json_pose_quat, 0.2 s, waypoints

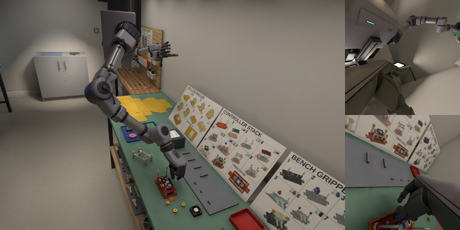R 232 -626 56, -14 -20 -97, 82 -57 1, 1, tips 15 35 125, 21 58 125, 5 44 74, -11 40 66, -27 38 59. L 358 107 497, 74 -64 18, 65 65 -39, 96, tips 15 12 123, 26 -105 124, 5 -106 125, -16 -106 122, -40 -102 103. Base. Camera 7 -1305 727, 24 87 -44, 97 -23 7
{"right": {"position": [0.232, -0.626, 0.056], "rotation": [0.060, 0.880, 0.460, -0.108], "gripper": 0.001, "thumb": [0.015, 0.035, 0.125], "index": [0.021, 0.058, 0.125], "middle": [0.005, 0.044, 0.074], "ring": [-0.011, 0.040, 0.066], "little": [-0.027, 0.038, 0.059]}, "left": {"position": [0.358, 0.107, 0.497], "rotation": [0.651, 0.097, 0.632, -0.408], "gripper": 0.096, "thumb": [0.015, 0.012, 0.123], "index": [0.026, -0.105, 0.124], "middle": [0.005, -0.106, 0.125], "ring": [-0.016, -0.106, 0.122], "little": [-0.040, -0.102, 0.103]}, "base": [0.000, 0.000, 0.000]}

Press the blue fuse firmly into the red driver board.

{"right": {"position": [0.228, -0.626, 0.050], "rotation": [0.058, 0.880, 0.458, -0.109], "thumb": [0.015, 0.034, 0.124], "index": [0.022, 0.058, 0.125], "middle": [0.005, 0.044, 0.075], "ring": [-0.012, 0.040, 0.066]}, "left": {"position": [0.359, 0.107, 0.497]}}
